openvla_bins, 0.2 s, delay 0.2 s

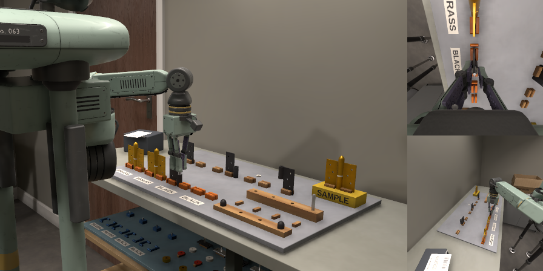R -69 84 1256, -1 98 21, 73 -13 67, 13. Base. Camera 425, 2 -98 -21

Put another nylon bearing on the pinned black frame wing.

127 132 129 128 128 128 0 128 128 128
